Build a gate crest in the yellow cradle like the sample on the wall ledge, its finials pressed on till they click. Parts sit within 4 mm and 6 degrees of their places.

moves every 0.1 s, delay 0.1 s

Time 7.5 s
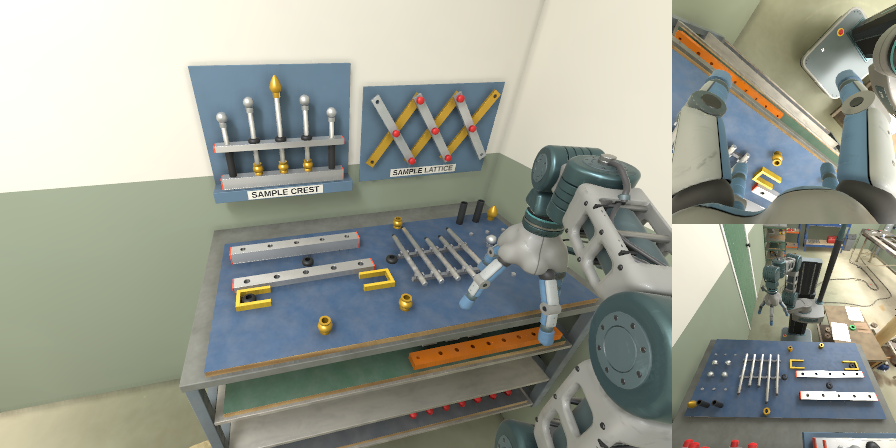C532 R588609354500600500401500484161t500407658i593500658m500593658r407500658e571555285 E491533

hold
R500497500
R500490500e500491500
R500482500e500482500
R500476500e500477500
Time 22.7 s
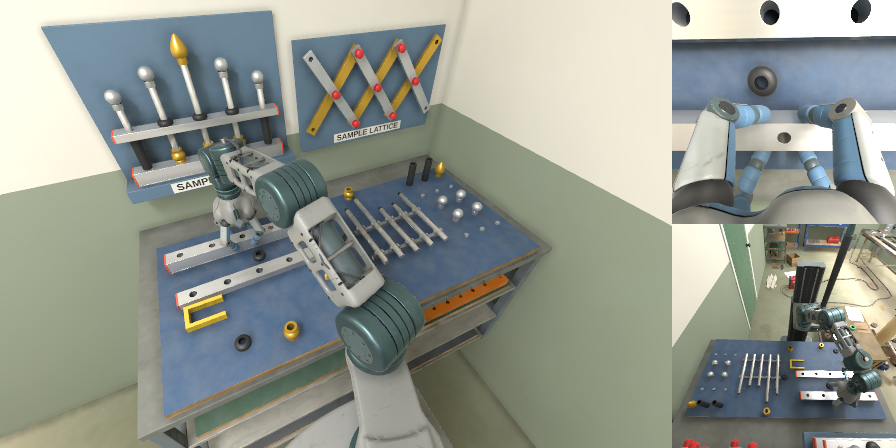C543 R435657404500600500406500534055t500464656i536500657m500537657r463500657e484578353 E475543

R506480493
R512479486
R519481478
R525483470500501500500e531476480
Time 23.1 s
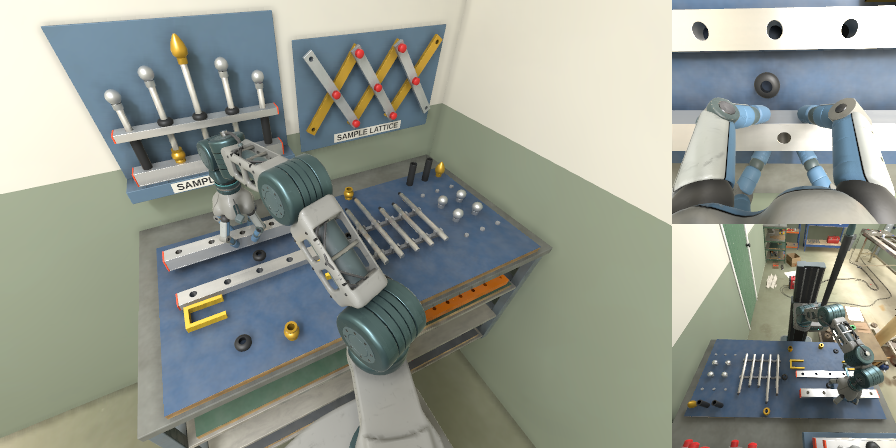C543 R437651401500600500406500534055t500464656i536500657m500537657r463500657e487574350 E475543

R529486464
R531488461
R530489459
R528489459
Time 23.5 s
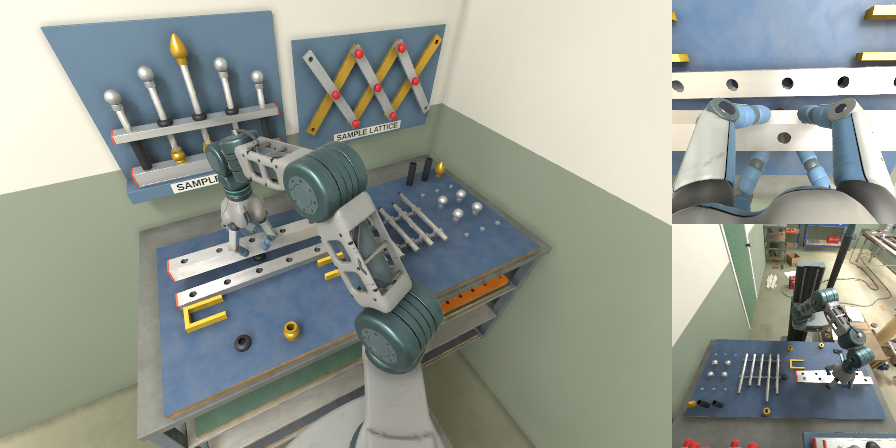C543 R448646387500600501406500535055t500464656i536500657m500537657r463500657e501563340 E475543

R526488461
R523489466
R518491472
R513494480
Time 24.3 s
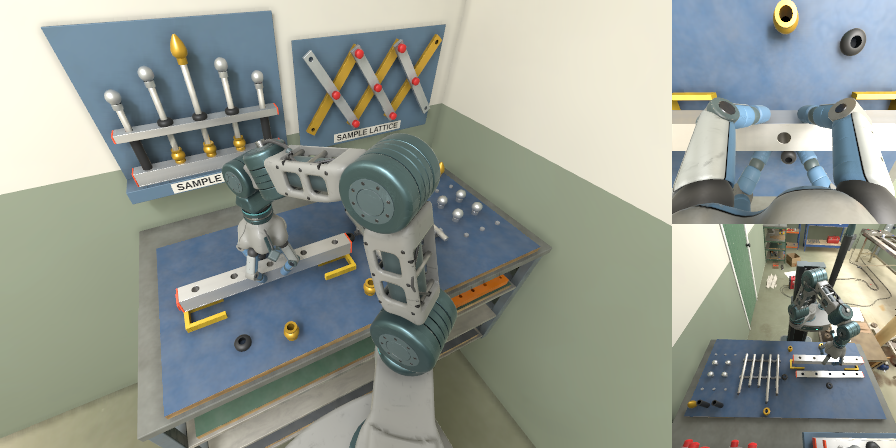C543 R463642365500600500406500534055t500464656i536500657m500537657r463500657e519554325 E475543

hold
hold
R501502499501500501500
R501507499503499501500
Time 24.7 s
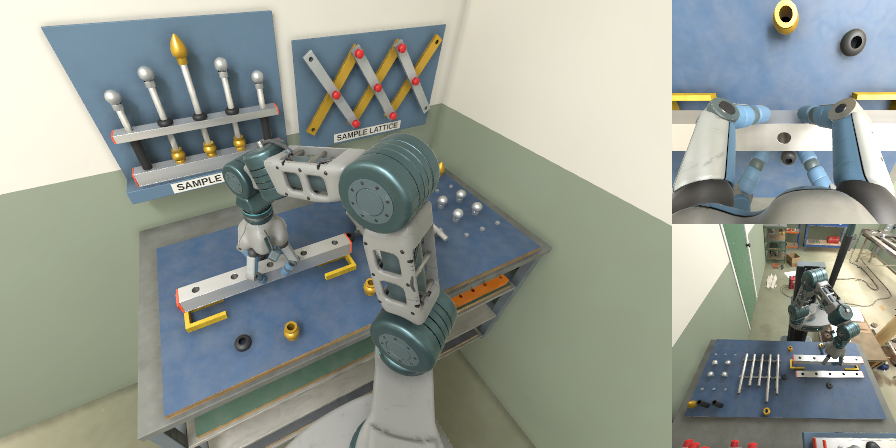C543 R463643365500600500406500534055t500464656i536500657m500537657r463500657e519553325 E475543

R502512499504499501500
R501514499505500501500
R502512500504500501500
R502509500503500501500
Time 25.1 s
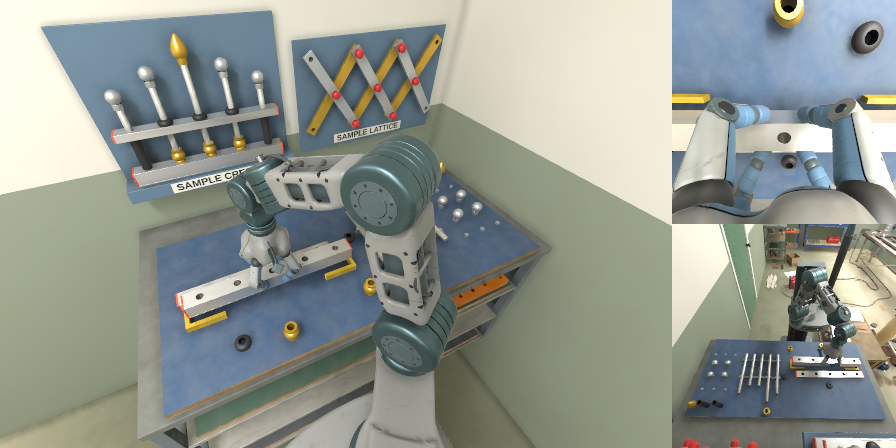C543 R464648365499600506406497534055t500464656i536500657m500537657r463500657e519553324 E475543

R501507499
R500506499
R498503498
R497500498
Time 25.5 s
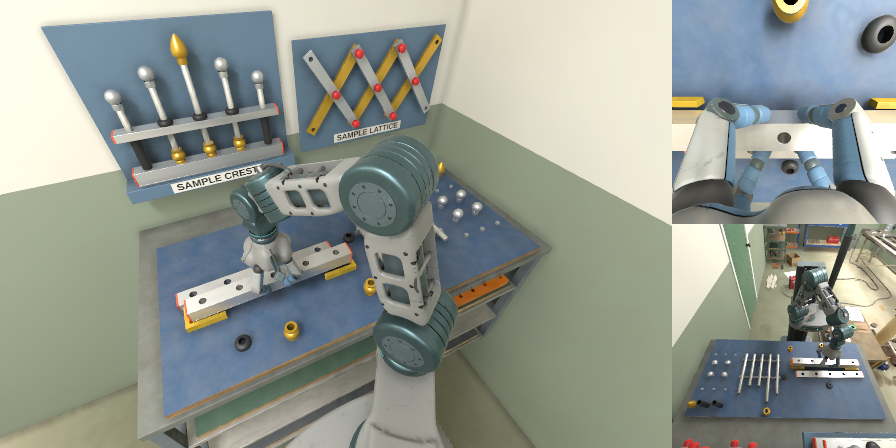C543 R464652365498600508406495534055t500464656i536500657m500537657r463500657e519554324 E475543

R497499498500500501500
R499500499
R500500498500500501500
R501500496
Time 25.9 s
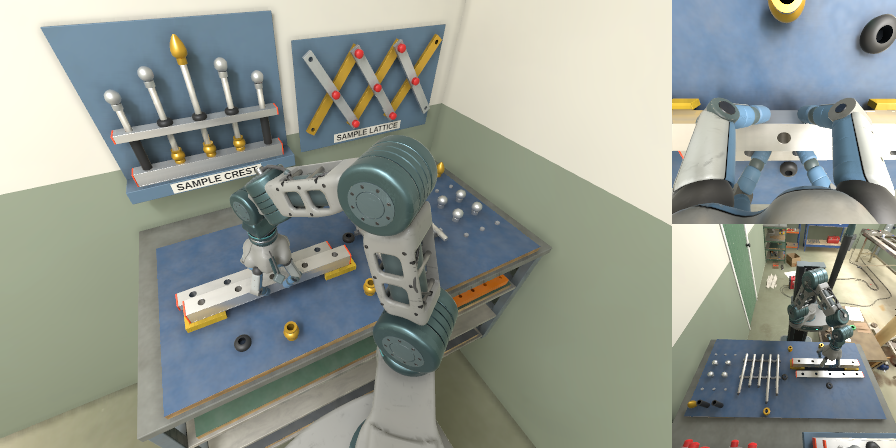C543 R463653364497600508406494534055t500464656i536500657m500537657r463500657e519554324 E475543

R501501497499499500500
R500502498497499499500
R499504501495500497500
R499505502494500496500
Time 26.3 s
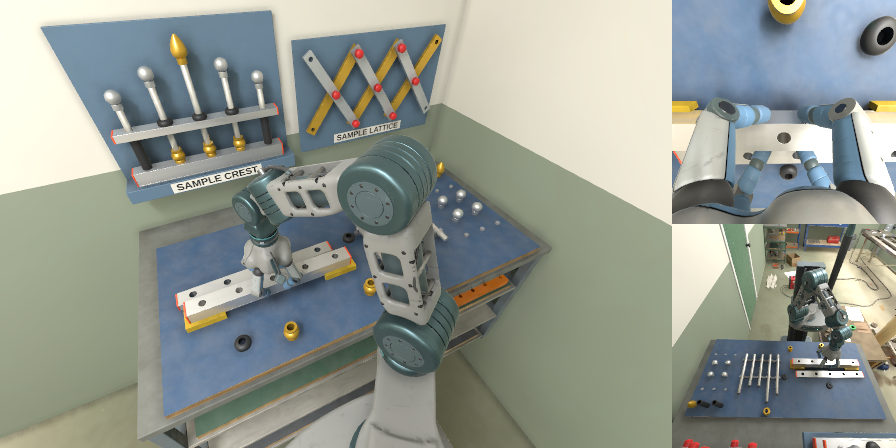C543 R464654364497600505406495534054t500464656i536500657m500537657r463500657e518554325 E475543

R500506502
R500504501498500499500
R501501500
hold
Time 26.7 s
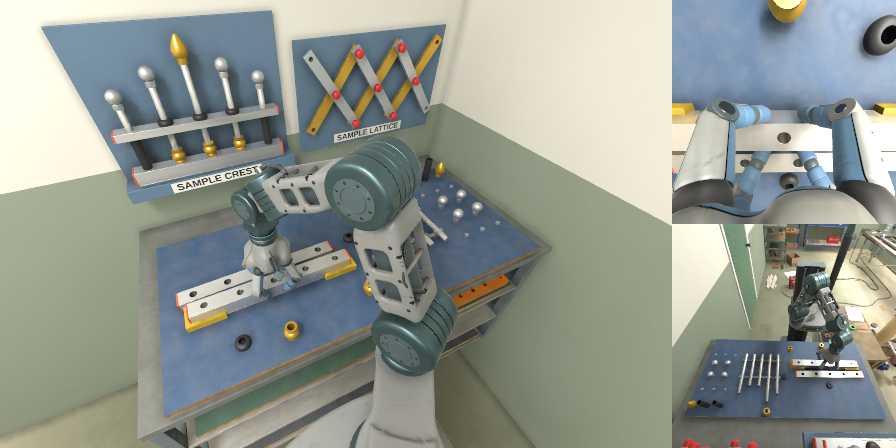C543 R463657365500600500406500534054t500464656i536500657m500537657r463500657e514556328 E475543

hold
R500501500t500514495i478500491m500477491r523500491
Rt500499500i499500500m500501500r501500500
Rt500498500i502500500m500502500r498500500
R500500500t500496500i504500500m500504500r496500500
Rt500493500i507500500m500507500r493500500
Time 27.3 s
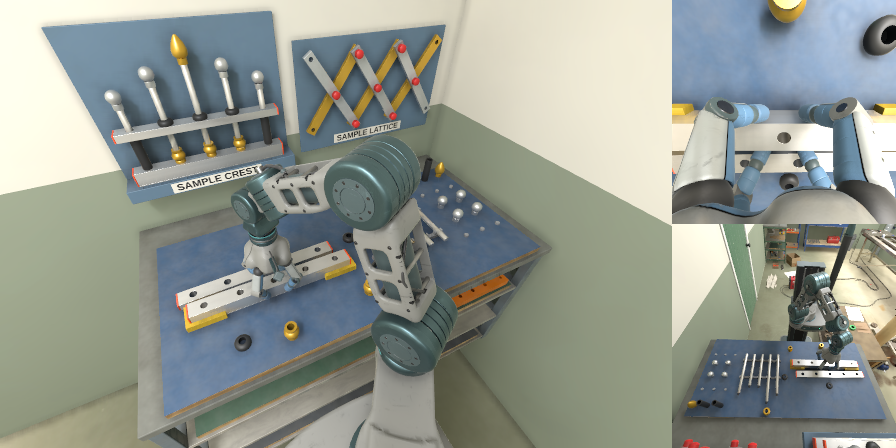C543 R463657365500600500406500534061t500461657i539500657m500540657r460500657e514556329 E475543

R501498500t500492500i508500500m500507500r492500500
R501493500t500493501i507500500m500506500
R500487500t500497500i503500500m500502500r498500500
R500482499500499500500
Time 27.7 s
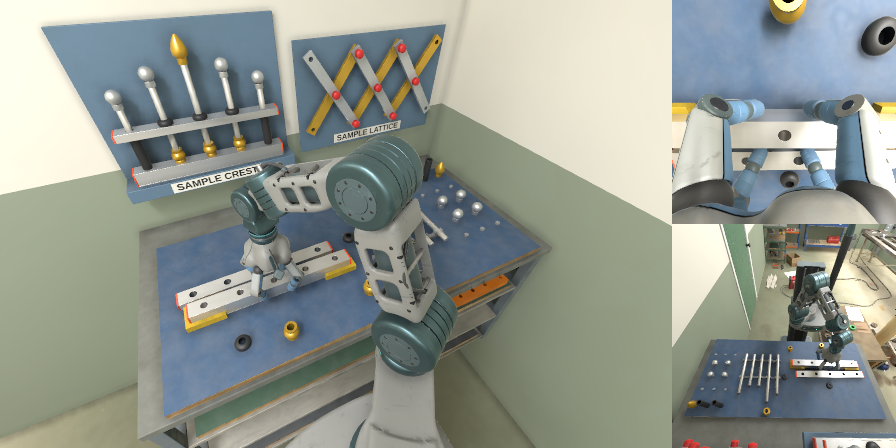C543 R464655365500600500406500534075t500453657i547500657m500547657r453500657e515555328 E475543

R500479498500497500500t500501500
R503480491500493500500
R506484483500488500500
R512489471500479500500
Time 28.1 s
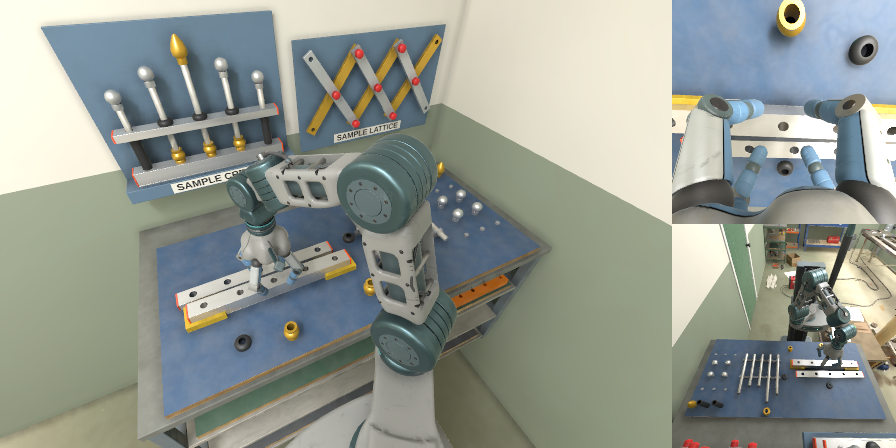C543 R465646361500600500403500524074t500453657i547500657m500547657r453500657e520553324 E475543

R516493462500470500500
R521499457500465499500
R523504457499465499500
R520506461499473499500
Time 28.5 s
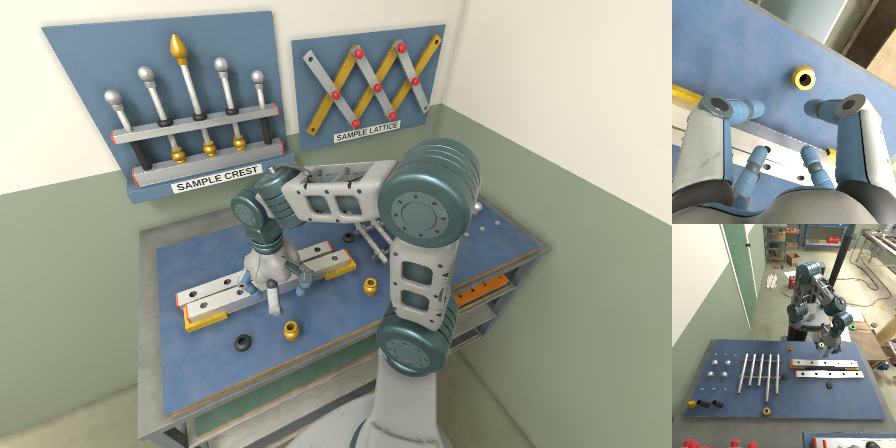C543 R472645347500600501401500483074t500454657i547500657m500547657r453500657e529551317 E475543

R515506468499484500500
R509506478499493500500
R504506487
R501504494
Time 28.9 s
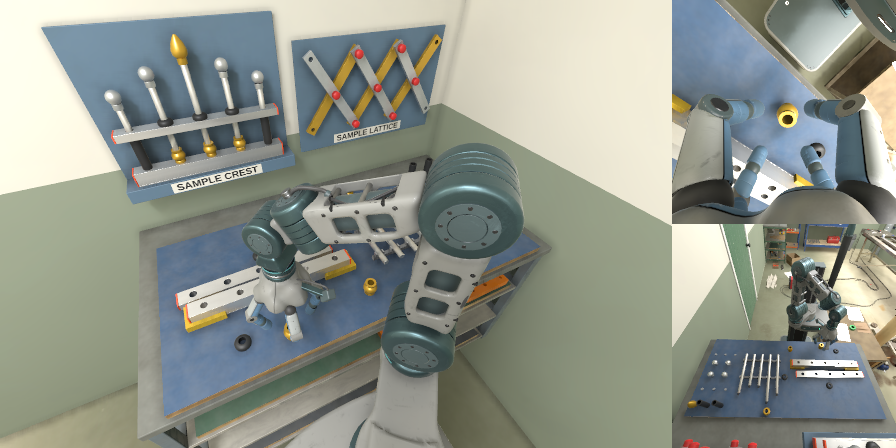C543 R477648334500600500407500463074t500454657i547500657m500547657r453500657e538550313 E475543

hold
hold
hold
R500506500t500511500i489500500m500489500r512500500
R500512500500499500500
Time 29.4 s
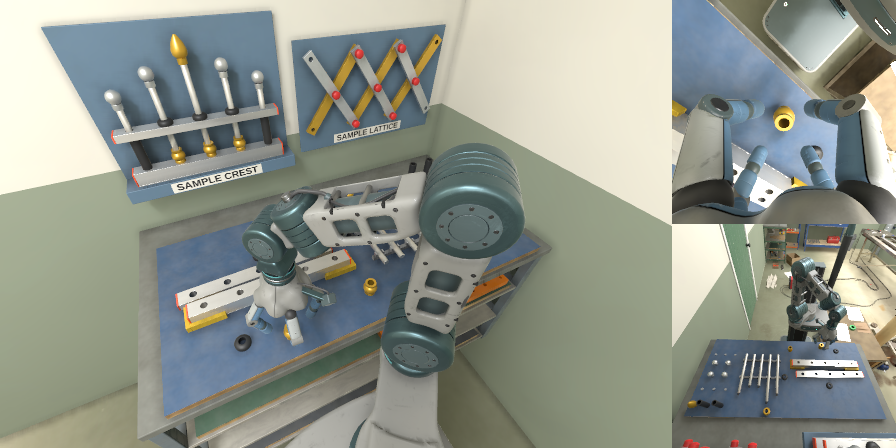C543 R477649334500600500407500463074t500454657i547500657m500547657r453500657e538550313 E475543

R500519500t500511500i489500500m500488500r511500500
R500522500t500503499i494500499m500494499r506500499
R500519500t500513496i481500494m500481493r519500493
R500514500t500503499i495500499m500495499r506500499
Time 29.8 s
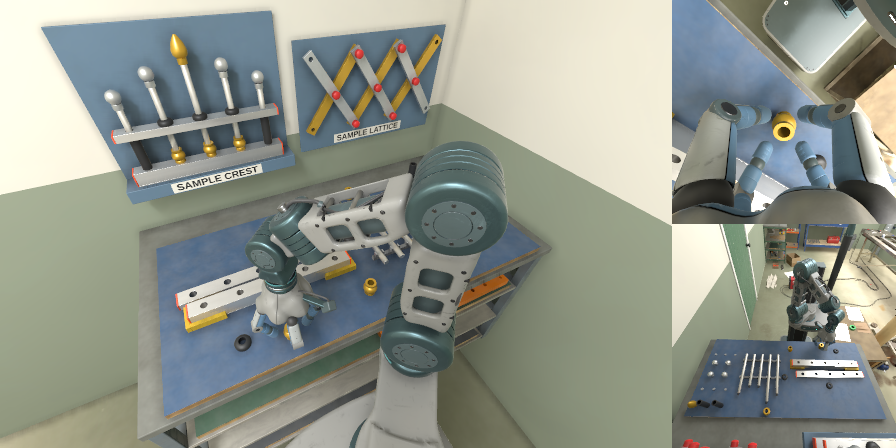C543 R477657333500600500407500462050t500465657i535500657m500534657r466500657e533551315 E475543

R500507500t500511496i484500494m500484494r516500494
Rt500495503i508500504m500508504r491500504
R501500500m500508503r490500503
Rt500492503i510500504m500511504r488500504
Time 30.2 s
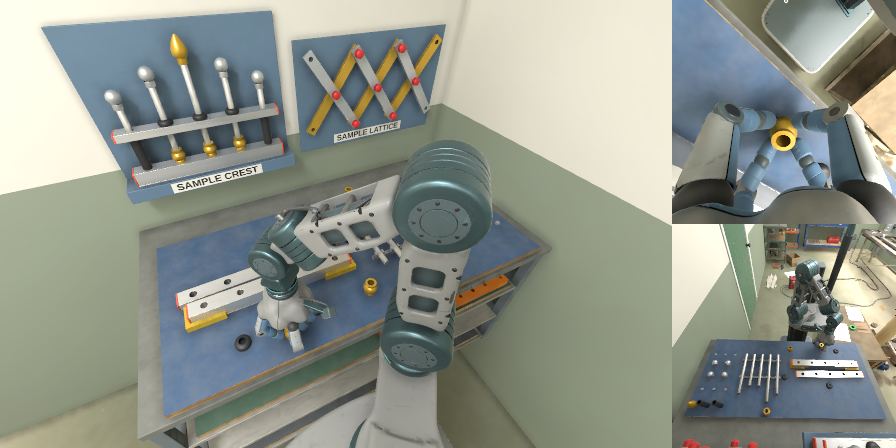C543 R477660334500600500407500462032t500473654i526500654m500524654r475500654e532551315 E475543

Rt500503501i498500502m500499502r501500502
Ri495500500m500497501r504500501
Rm500495500r506500500
Rt500506499i493500499m500494499r507500499
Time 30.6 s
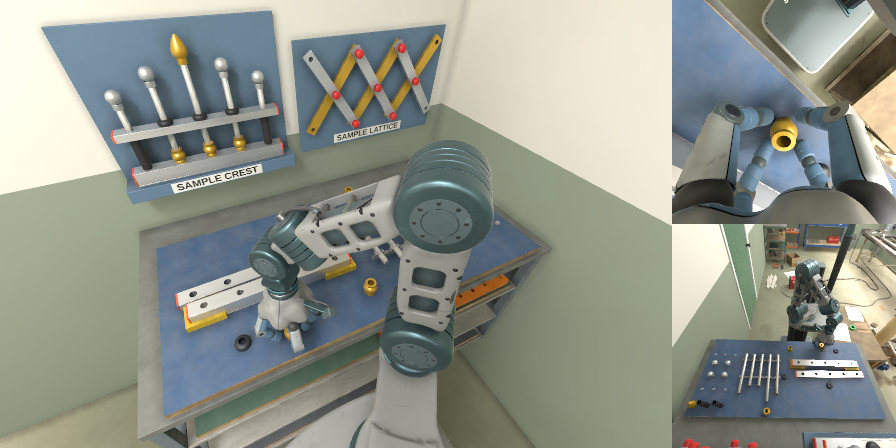C543 R477660334500600500407500462040t500471658i530500658m500530658r470500658e532551315 E475543

Rt500506500i494500500m500494500r507500500
Ri494500500r506500500
Rt500499500i495500500m500495500r506500500
Rt500504498i493500497m500494497r507500497
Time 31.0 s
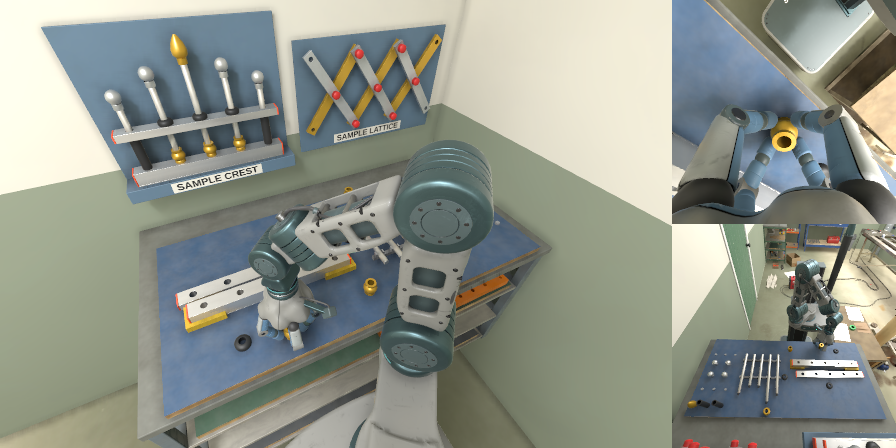C543 R477659334500600500407500462031t500476658i525500658m500526658r475500658e532551315 E475543

Rt500509495i487500493m500487493r513500493
Rt500513494i481500490m500482491r519500490
R500499500
R500495500
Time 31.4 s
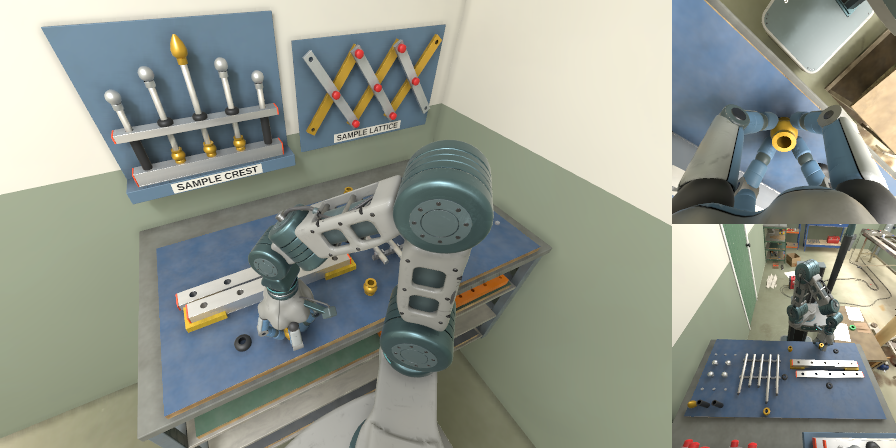C543 R477660334500600500407500462028t500477657i523500657m500524657r476500657e532551315 E475543

R499489501
R498485505500501500500
R495483511
R492482519500503500500
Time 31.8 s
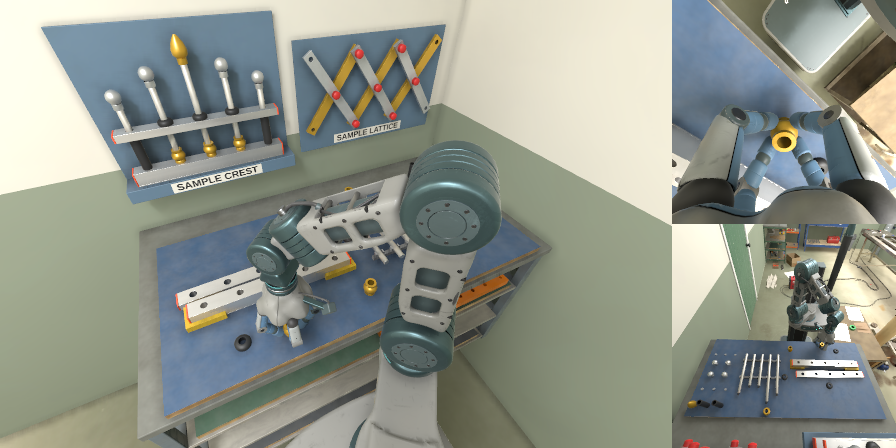C543 R477655335500600500407500463028t500477657i523500657m500524657r476500657e534551314 E475543

R489482527500505500500
R486482535500506500500
R483483540500507500500
R482486540501507500500
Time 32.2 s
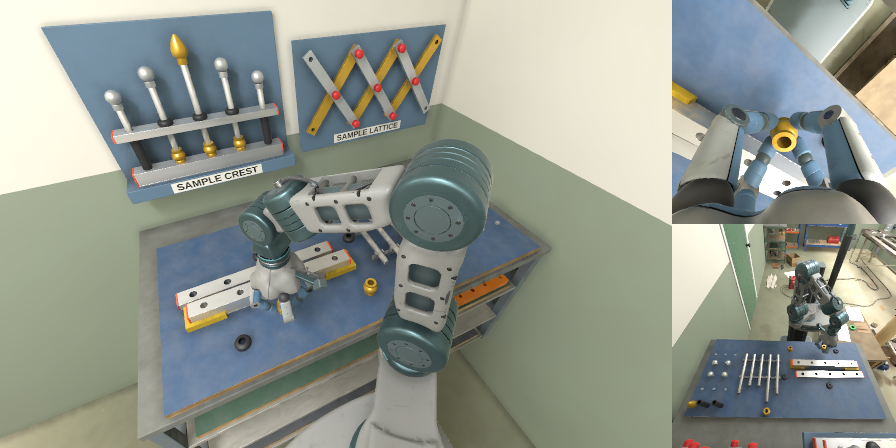C543 R473648345500600500405499468028t500477657i523500657m500524657r476500657e531551316 E475543

R483489537501507500500e480507517
R486493530501505500500
R489497524500503500500
R491501515
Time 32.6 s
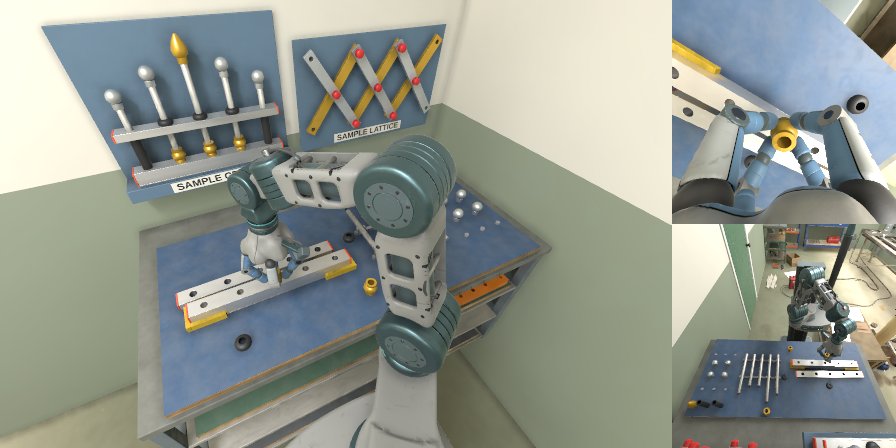C543 R466643361500600500403500478028t500477657i523500657m500524657r476500657e522553323 E475543

R495504508501501500500
R499503503
hold
hold
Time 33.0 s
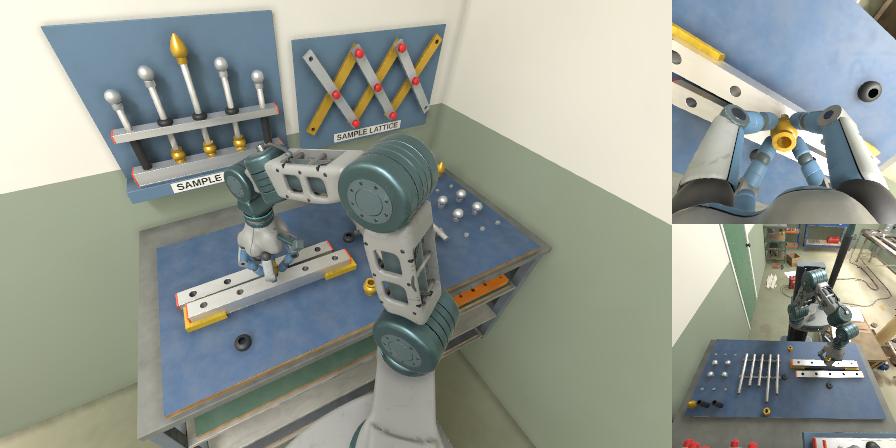C543 R463644365500600500402500479028t500477657i523500657m500524657r476500657e518554326 E475543

R500503499
R500507499
R500509499
R500508500
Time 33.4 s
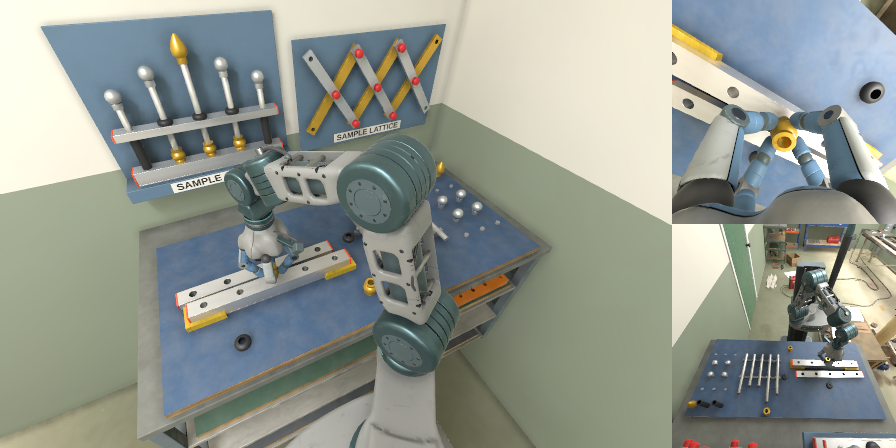C543 R463647365500600500402500479028t500477657i523500657m500524657r476500657e518554326 E475543

R500507500
R500506500
R500504500
R500503500
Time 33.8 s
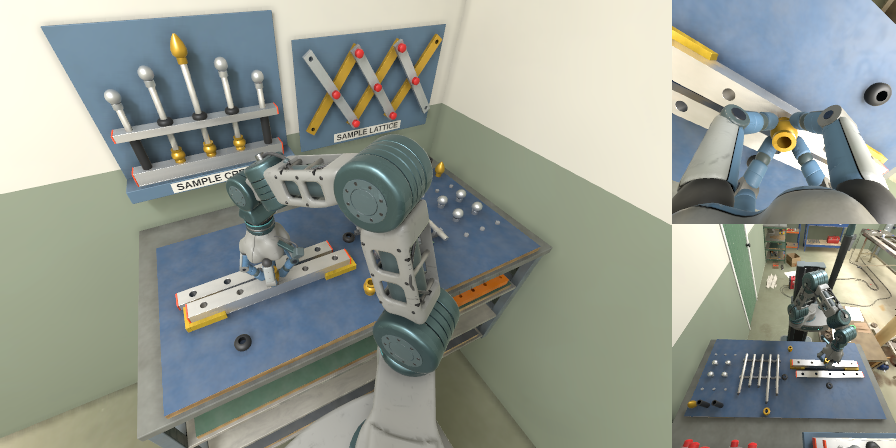C543 R463649365500600500402500479028t500477657i523500657m500524657r476500657e517555327 E475543

Rt500510496i482499491r518499491
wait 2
R500501500t500505498i491500496m500491496r509500496
Rt500501500i500500501m500501500r500500501
Rt500498500i502500500m500502500r498500500
R500500500t500496500i504500500m500504500r496500500
R500494500t500491500i509500499m500508500r491500499
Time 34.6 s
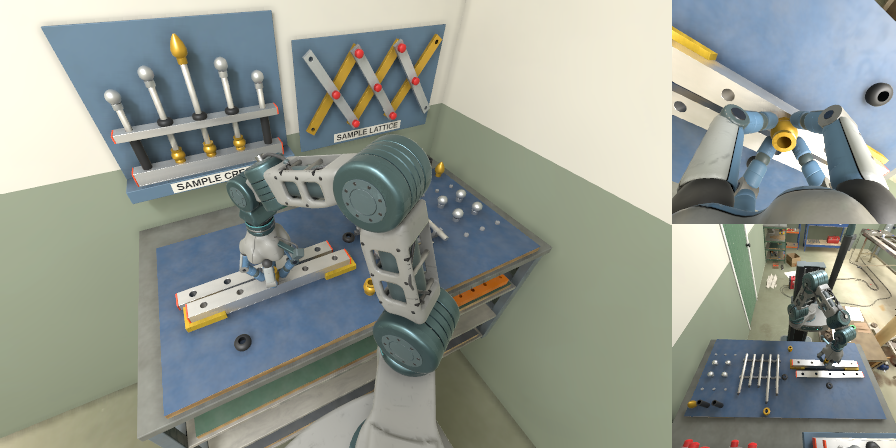C543 R463649365500600500402500479032t500475657i525500658m500526657r475500658e517555327 E475543

R500487500t500491500i509500499m500508500r491500499
R500480500t500494500i506500500m500506500r494500500
R501477500
R506478499
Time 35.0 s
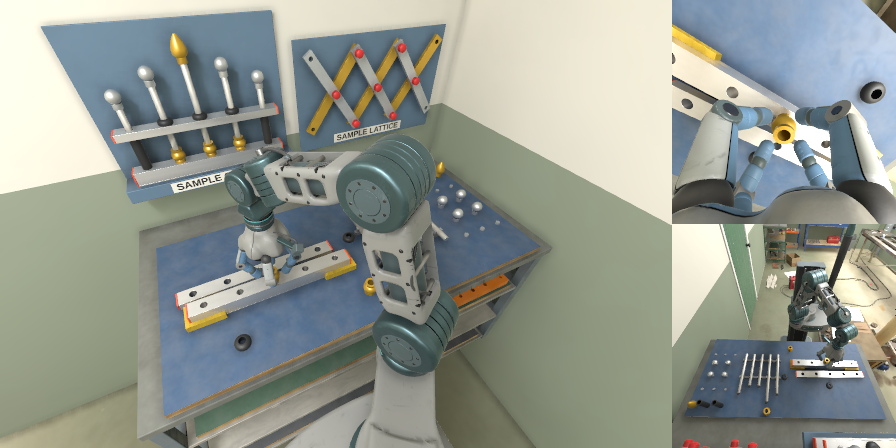C543 R463645365500600500402500479047t500467657i533500657m500533657r467500657e518554326 E475543

R513481499
R524485498500501500500t500500501
R534489497499502500500
R543496496499505500500
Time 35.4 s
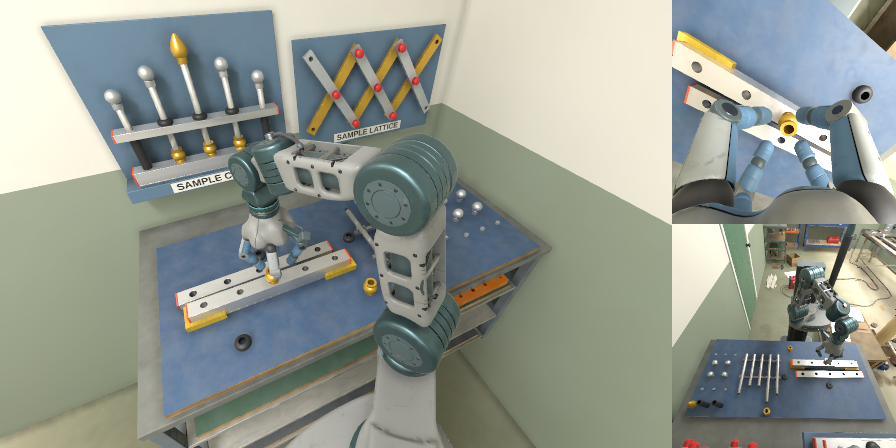C543 R469637364500600501402500480049t500466657i534500657m500534657r466500658e525552322 E475543

R549504497500509500500
R551510497500511499500
R551513497500513499500
R550515498500514500500
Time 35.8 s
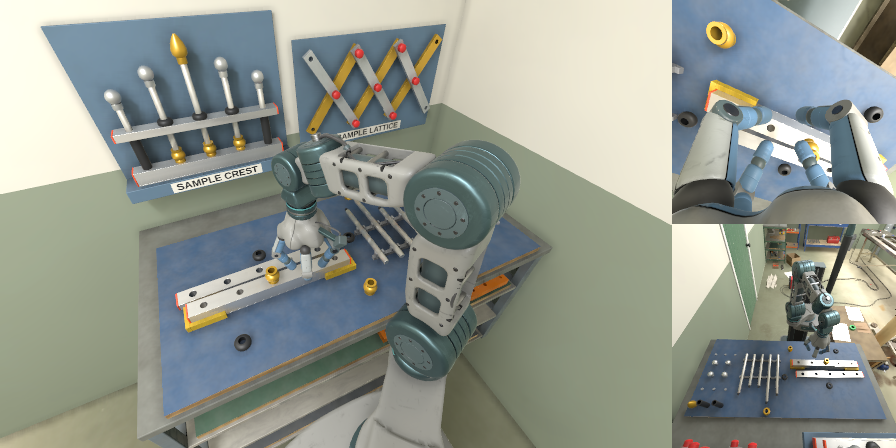C543 R491638363500600500400500493049t500466658i534500657m500534657r466500658e541551313 E475543

R550515499500513500500
R549514500499512499500
R545512501499510499500
R538510502500507500500
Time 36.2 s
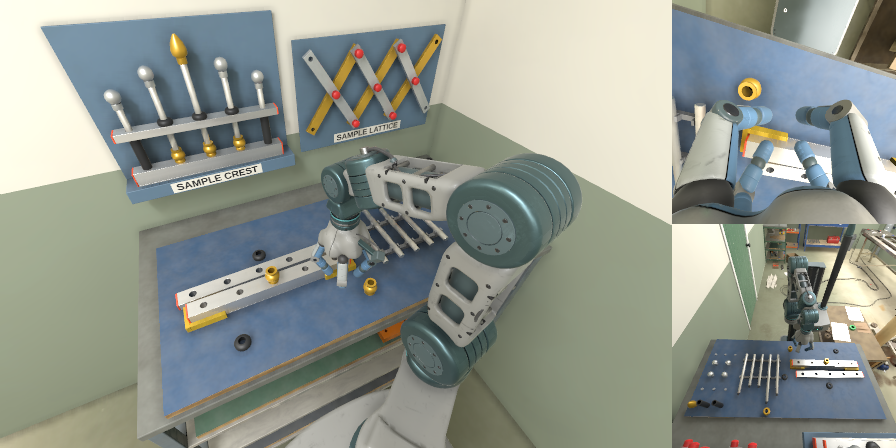C543 R510644363500600500400500510049t500466658i534500657m500534657r466500658e548550309 E475543

R532508502501505500500
R522507502
R512505501
R505503500
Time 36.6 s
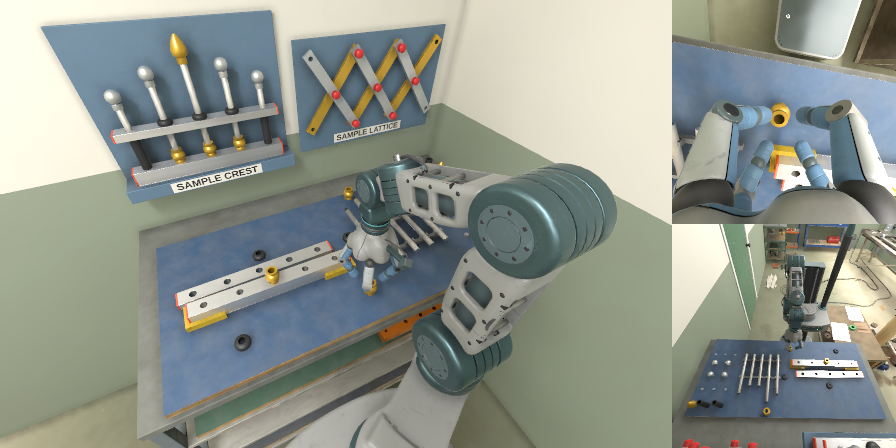C543 R523647363499600500402499518049t500466658i534500657m500534657r466500658e552550305 E475543

hold
R500500500
hold
R500501500
R500506500
